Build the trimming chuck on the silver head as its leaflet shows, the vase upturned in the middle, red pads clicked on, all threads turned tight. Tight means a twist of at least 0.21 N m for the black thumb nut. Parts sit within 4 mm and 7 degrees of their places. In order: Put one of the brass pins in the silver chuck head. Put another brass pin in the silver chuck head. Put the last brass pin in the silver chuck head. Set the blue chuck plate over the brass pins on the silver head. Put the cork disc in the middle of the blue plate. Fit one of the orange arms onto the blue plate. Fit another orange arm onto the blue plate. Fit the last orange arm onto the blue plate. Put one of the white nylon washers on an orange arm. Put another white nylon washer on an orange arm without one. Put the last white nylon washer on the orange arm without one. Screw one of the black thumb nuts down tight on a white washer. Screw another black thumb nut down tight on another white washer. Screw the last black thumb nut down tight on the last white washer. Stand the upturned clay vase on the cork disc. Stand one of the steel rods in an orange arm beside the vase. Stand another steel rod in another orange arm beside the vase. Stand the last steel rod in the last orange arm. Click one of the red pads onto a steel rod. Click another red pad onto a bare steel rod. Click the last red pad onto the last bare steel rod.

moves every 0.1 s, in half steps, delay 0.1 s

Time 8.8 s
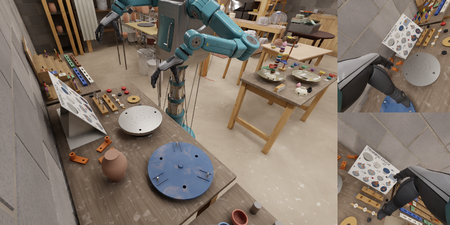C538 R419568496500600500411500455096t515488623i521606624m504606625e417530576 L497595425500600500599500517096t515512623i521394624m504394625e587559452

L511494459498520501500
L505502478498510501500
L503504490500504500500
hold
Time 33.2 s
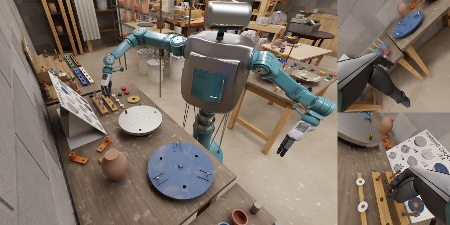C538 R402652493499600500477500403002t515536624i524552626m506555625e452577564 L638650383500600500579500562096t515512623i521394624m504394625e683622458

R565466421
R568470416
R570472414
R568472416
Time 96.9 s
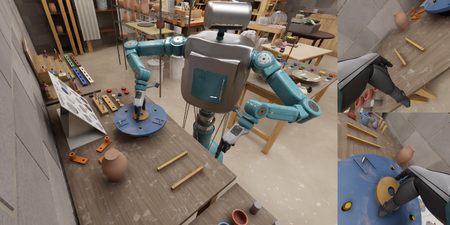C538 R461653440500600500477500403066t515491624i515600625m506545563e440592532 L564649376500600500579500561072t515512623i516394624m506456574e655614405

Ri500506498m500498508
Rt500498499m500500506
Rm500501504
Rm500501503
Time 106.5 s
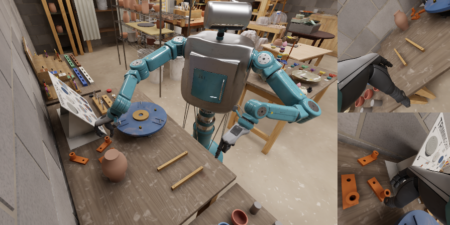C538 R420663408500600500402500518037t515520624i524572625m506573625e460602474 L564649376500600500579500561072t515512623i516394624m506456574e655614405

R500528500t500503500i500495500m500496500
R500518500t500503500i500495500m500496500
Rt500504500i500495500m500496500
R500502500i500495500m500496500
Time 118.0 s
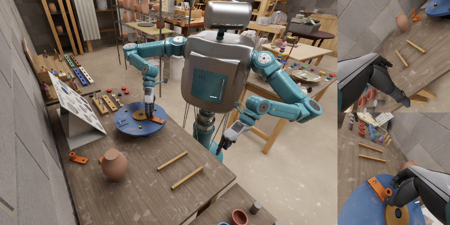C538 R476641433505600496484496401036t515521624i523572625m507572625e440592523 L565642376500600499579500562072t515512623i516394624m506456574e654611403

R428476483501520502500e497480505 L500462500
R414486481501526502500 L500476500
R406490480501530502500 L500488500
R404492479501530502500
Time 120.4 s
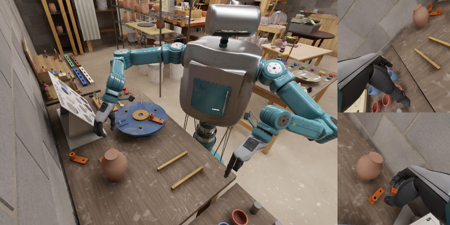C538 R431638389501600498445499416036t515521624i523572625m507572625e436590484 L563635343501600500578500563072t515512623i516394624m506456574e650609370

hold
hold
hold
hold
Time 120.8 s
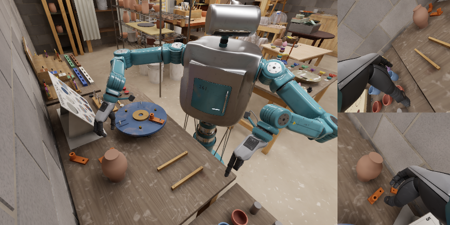C538 R431638390501600497445498416036t515521624i523572625m507572625e436590485 L563634344500600500578500563072t515512623i516394624m506456574e650609371

hold
hold
hold
R500508500e502524499 L500508500e497514500
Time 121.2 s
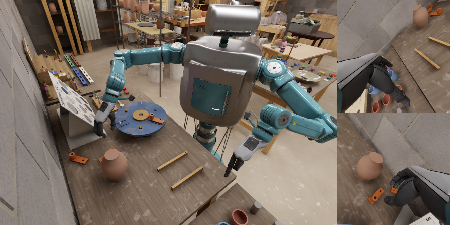C538 R431638390501600497445498416036t515521624i523572625m507572625e436590485 L563634344500600499578500563072t515512623i516394624m506456574e650609371

R500526500e503562498 L500524500e493538501
R499542498e503590495 L499542498e492558499
R499546498e505596493 L499546498e492564496
R500538500e505588493 L500538500e491558495
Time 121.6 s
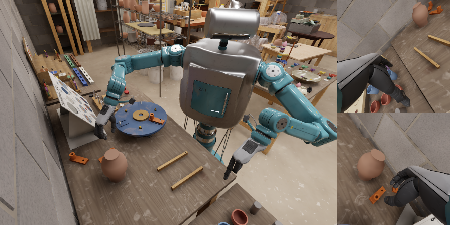C538 R431644390502600497445499416036t515521624i523572625m507572625e436606484 L563641344500600500578500563072t515512623i516394624m506456574e649620371

R501520502e508570494 L501522502e492540496
Re508544494 L501504502e494518499
hold
R500500500
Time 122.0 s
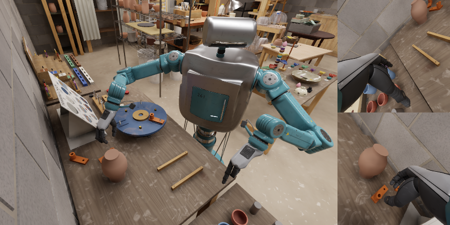C538 R432648390501600497445498416036t515521624i523572625m507572625e438616483 L563644344500600499578500563072t515512623i516394624m506456574e648625370

R500502500
hold
R494502499500502500500t500495500i500505500m500505500
R482502496500504500500t500493500i500507500m500507500
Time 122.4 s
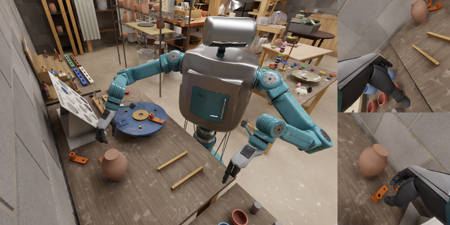C538 R431648390501600497445498416036t515521624i523572625m507572625e438616483 L563644344500600499578500563072t515512623i516394624m506456574e648625370

R463506491500510500500
R438510485501518502500
R417512479503524500500
R399514475503528500500
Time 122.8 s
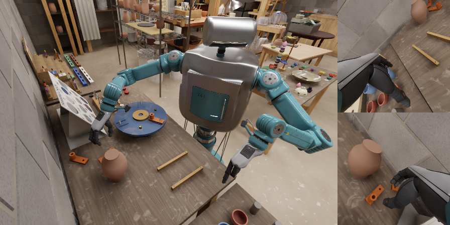C538 R421649388501600498437499422049t515515624i523579625m507579625e438616478 L563644344500600499578500563072t515512623i516394624m506456574e648625370

R392516473501530502500
R389516473501530502500
R397518476502528503500
R417520481502524503500
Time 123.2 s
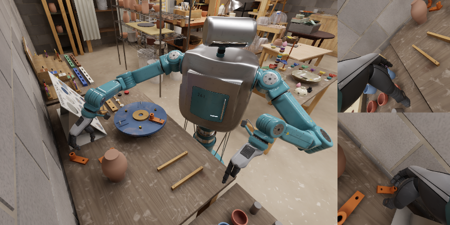C538 R399653382502600500422501437049t515515624i523579625m507579625e441615465 L563644344500600499578500563072t515512623i516394624m506456574e648625370

R440518486500516503500
R468514492500508503500
R485510497500504503500
R493506498
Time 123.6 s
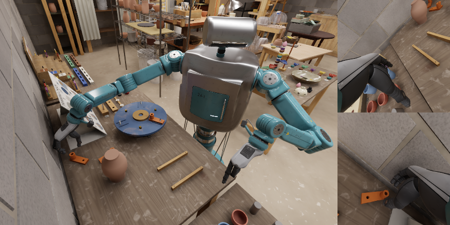C538 R389656380501600501417501445049t515515624i523579625m507579625e443614457 L563644344500600499578500563072t515512623i516394624m506456574e648625370

R496504498
hold
hold
Rm500502500
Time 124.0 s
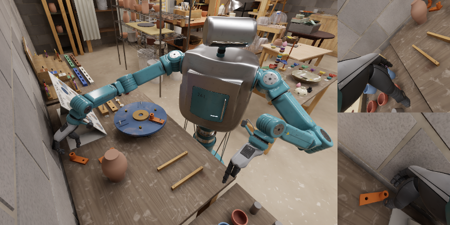C538 R388657380500600500416500446049t515515624i523579625m507578625e443614457 L563644344500600499578500563072t515512623i516394624m506456574e648625370

hold
hold
R496510501502502499500t500505500i500495500m500495500
R494518502
R493530501502502499500t500505500i500495500m500495500
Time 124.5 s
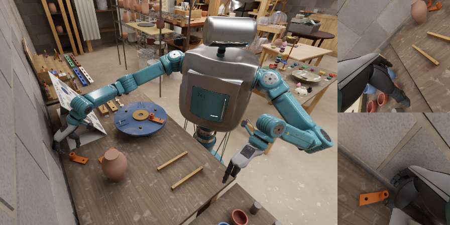C538 R387659380500600500416500446042t515518624i523576625m507574625e443614457 L563644344500600500578500563072t515512623i516394624m506456574e648625370

R494536499500502497500t500504500i500495500m500495500
R496540501t500504500i500495500m500495500
R498538501t500504500i500495500m500495500
R500528500t499504500i500495500m500495500
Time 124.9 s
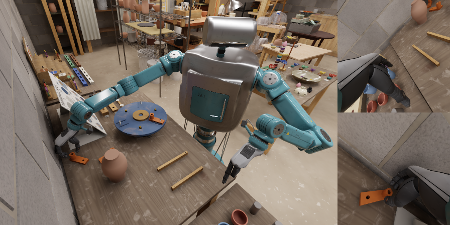C538 R386666380501600500415501447031t516522624i523570625m507568625e445617455 L563644344500600499578500563072t515512623i516394624m506456574e648625370

R500518500t499504500i500495500m500495500
Rt500505500i500495500m500495500
Rt500505500i500495500m500494500
R500500500t500505500i500495500m500494500
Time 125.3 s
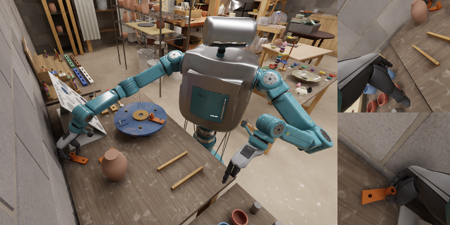C538 R386669380501600500415501447020t515527625i523564625m507562626e446617455 L563644344500600499578500563072t515512623i516394624m506456574e648625370

Rt500501500i500495500m500499500
Ri500494500m500500499
Rt500507498i500498499m500496498
Rt501516496i499495498m499491497
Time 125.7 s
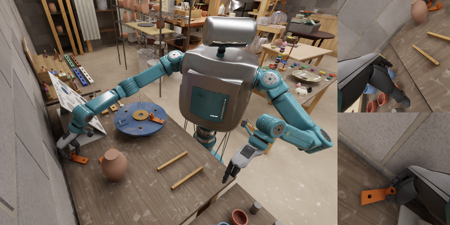C538 R386669380501600500415501447018t515527625i524560626m507560625e446617455 L563644344500600499578500563072t515512623i516394624m506456574e648625370

Rt502520494i499494497m499491497
Rt503518495
Ri499493497
Rt502517495
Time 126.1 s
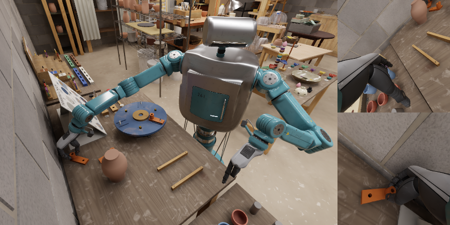C538 R386669380501600500415501447015t516530624i524560625m506559626e446617455 L563644344500600500578500563072t515512623i516394624m506456574e648625370

Rt501517495
Rt500517495
Rt499517495
hold
hold
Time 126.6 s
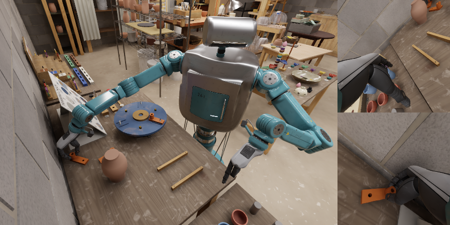C538 R386669380501600500415501447015t515530624i524560625m506560626e446617455 L563644344500600500578500563072t515512623i516394624m506456574e648625370

hold
hold
R503488500
R508476504500496500500
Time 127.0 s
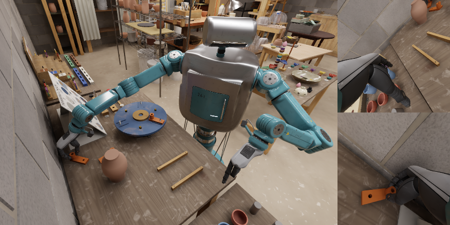C538 R387669380501600500415501447015t515530624i524560625m506560626e445617455 L563644344500600500578500563072t515512623i516394624m506456574e648625370

R519462511500490500500
R532452518500482500500
R548444529500472500500e473492572
R561442536500466500500e472486581
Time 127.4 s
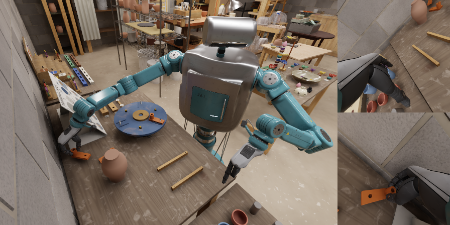C538 R391660383500600500421500439015t515530624i524560625m506560626e441617466 L563644344500600500578500563072t515512623i516394624m506456574e648625370

R568446541502462499500
R571446541502460499500
R571446538500458497500
R572446540500458497500
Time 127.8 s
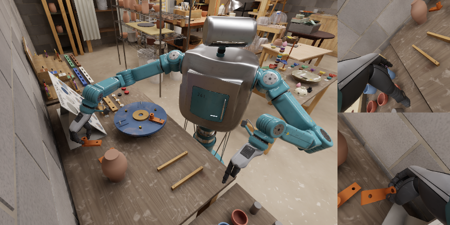C538 R406648391499600500440500420015t514530624i524560625m506560626e437613481 L563644344500600500578500563072t515512623i516394624m506456574e648625370

R571446541502460499500
R571446541502460499500
R571446538500458497500
R569448540500458497500
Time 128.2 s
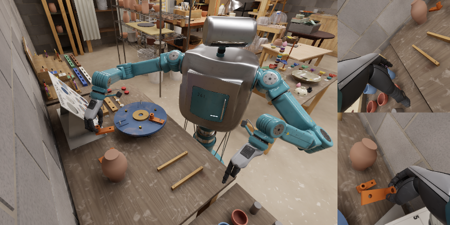C538 R421637399499600500466500406015t514530624i524560625m506560626e436608492 L563644344500600500578500563072t515512623i516394624m506456574e648625370

R567452544502460499500
R563460547502460499500
R553472555500458497500
R545486561500458497500
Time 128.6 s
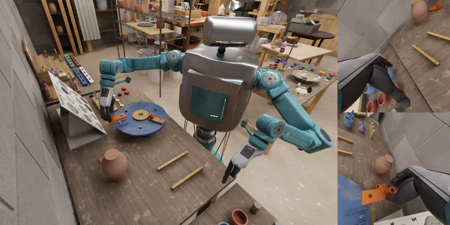C538 R434628409499600500495500400015t514530624i524560625m506560626e436601502 L563644344500600500578500563072t515512623i516394624m506456574e648625370

R539500569500460497500
R536506571500460497500
R532508574499460498500
R532510574500460500500e535420564
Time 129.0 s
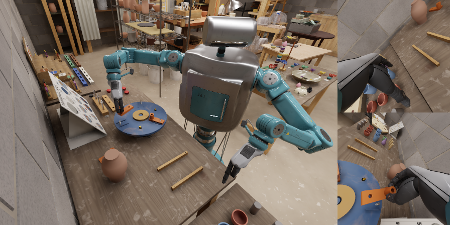C538 R443628423499600500524500403015t514530624i524560625m506560626e441587518 L563644344500600500578500563072t515512623i516394624m506456574e648625370

R532510574502460499500e535436551
R531510572500460497500e535452544
R531510575500460497500e535462541
R532510574499460498500
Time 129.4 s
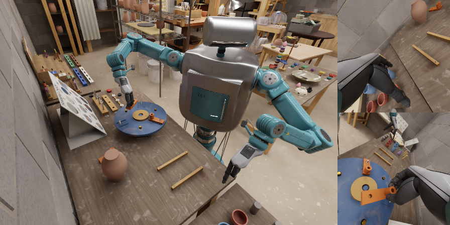C538 R450630439499600500551501414015t514530624i524560625m506560626e448575529 L563644344500600500578500563072t515512623i516394624m506456574e648625370

R531510572500460500500
R529512569502460499500
R526516559502466499500
R520518545502476499500
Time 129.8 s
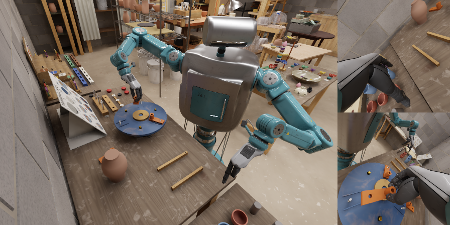C538 R456633453499600500573500432015t514530624i524560625m506560626e455571535 L563644344500600500578500563072t515512623i516394624m506456574e648625370

R511514527500486500500
R504510512500492500500
R501506504
R501506504
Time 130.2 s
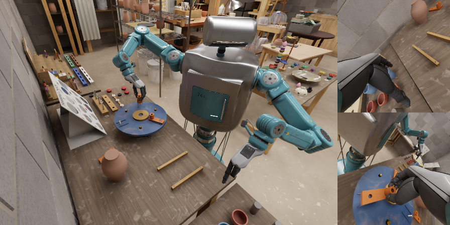C538 R458635458499600499580500439015t514530624i524560625m506560626e456571537 L563644344500600500578500563072t515512623i516394624m506456574e648625370

hold
hold
hold
R502504499
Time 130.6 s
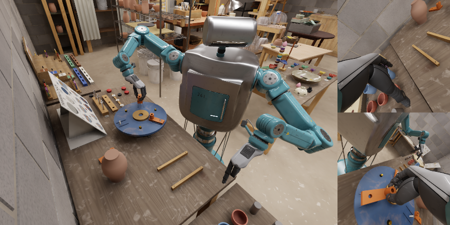C538 R459636459500600500579500439015t514530624i524560625m506560626e456571537 L563644344500600499578500563072t515512623i516394624m506456574e648625370

R506508498
R509514498497502502500
R509518498494502502500
R508514497496502501500
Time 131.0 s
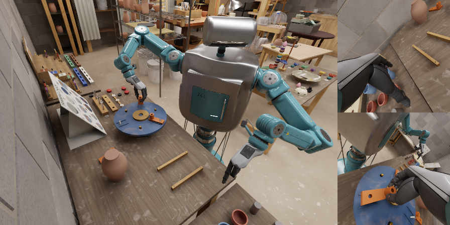C538 R460639458499600498579500439015t514530624i524560625m506560626e457571537 L563644344500600500578500563072t515512623i516394624m506456574e648625370

R506510498
hold
R502502499498500501500
hold
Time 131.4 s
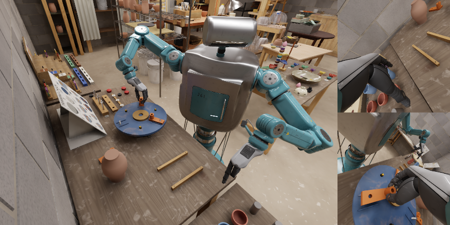C538 R461640458498600497579499438015t514530624i524560625m506560626e457571537 L563644344500600500578500563072t515512623i516394624m506456574e648625370

R500500500
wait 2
R497500500
R494498499
R494498499
R496498501498502501500
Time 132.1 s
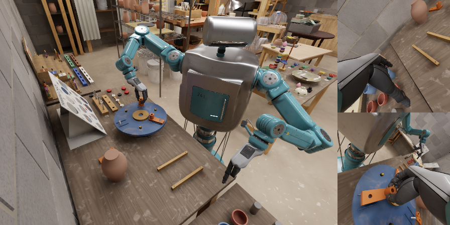C538 R460640458498600496579499438015t514530624i524560625m506560626e457571537 L563644344500600500578500563072t515512623i516394624m506456574e648625370

hold
hold
R499500498
hold
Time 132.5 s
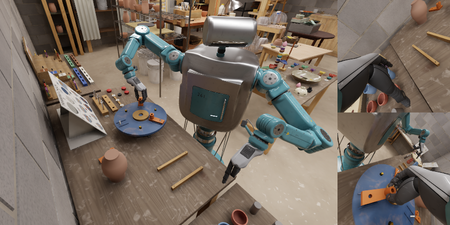C538 R460640458497600496578499437015t514530624i524560625m506560626e457571537 L563644344500600499578500563072t515512623i516394624m506456574e648625370

hold
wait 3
R498502501
hold
R500504503
